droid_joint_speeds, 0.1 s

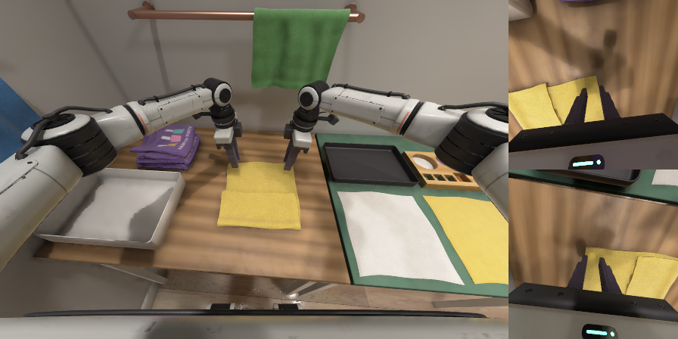R joints 85 23 -94 67 92 -78 -42, 570 -122 816, 1 11 -99, -100 7 0, 28. L joints 81 12 -87 56 87 -82 -51, 582 70 815, -1 -10 -99, 100 -8 0, 29. Torso joints 318. Base. Head 0 50. Camera 147 0 1283, 64 0 -77, 0 -100 0

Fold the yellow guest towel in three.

[-0.04, -0.01, 0.00, -0.04, -0.02, 0.03, -0.03, 0.78, -0.04, 0.01, -0.01, 0.02, -0.02, 0.03, 0.01, 0.77, 0.000, 0.000, 0.000, 0.00, 0.00, 0.00]
